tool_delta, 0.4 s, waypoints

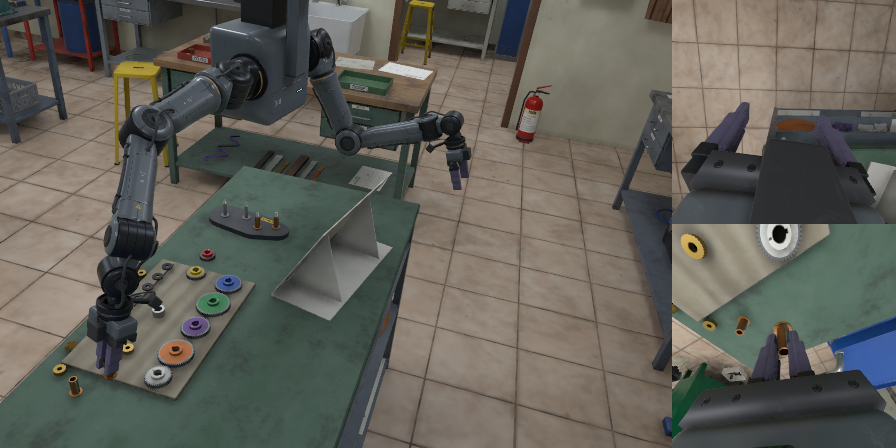R -400 900 812, -16 96 -21, 81 0 -59, 17. L 508 877 1713, 31 94 -14, -43 0 -90, 94. Base. Camera 1031, 4 54 84, 100 -8 0

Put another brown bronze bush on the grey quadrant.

R500500500500500500483 L500500500 B496502497
